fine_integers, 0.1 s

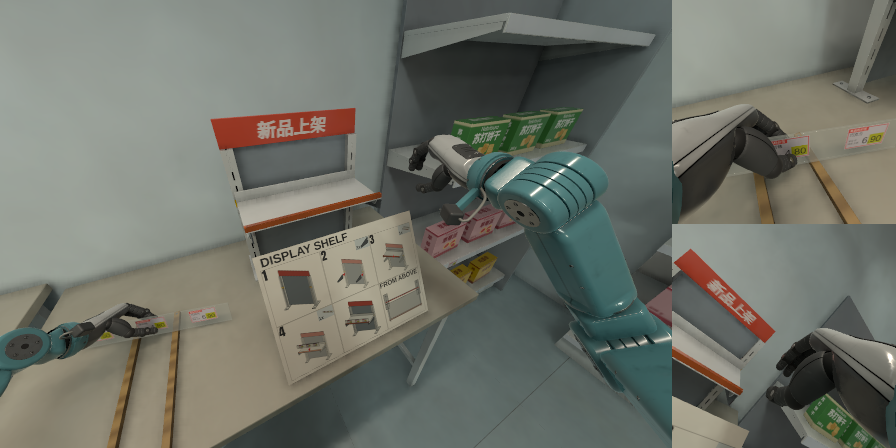R 547 -269 410, 71 3 -71, 71 3 71, 28, tips 15 25 124, 21 68 125, 4 68 126. L 578 376 40, 9 -57 -82, -97 -22 5, 4, tips 15 -38 123, 21 -55 124, 4 -58 125. Base. Head -12 35. Camera 167 -18 588, 80 -17 -57, -21 -98 0
54750,-26860,40955,17222,18073,7484,2812,1537,2483,12416,2082,6791,12500,402,6798,12566,57803,37619,4003,20881,-16375,6139,361,1525,-3799,12307,2116,-5546,12427,401,-5774,12454,0,0,0,-2089,6098

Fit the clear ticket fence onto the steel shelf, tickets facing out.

54746,-26857,40952,17222,18073,7485,2794,1542,2462,12436,2059,6738,12502,399,6790,12569,57801,37620,4202,20888,-16378,6121,0,1725,-5299,11807,2016,-4746,12127,401,-5274,12254,0,18,0,-2092,6100
